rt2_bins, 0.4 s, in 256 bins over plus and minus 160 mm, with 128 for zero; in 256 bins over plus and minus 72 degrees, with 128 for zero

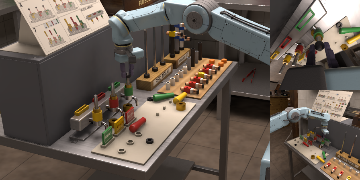R 757 -109 144, 0 0 -100, -50 -87 0, 23. Base. Camera 8 1260 741, 42 -82 -39, -89 -44 -4

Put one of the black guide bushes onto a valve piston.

0 128 128 120 128 128 128 196 128 128 128
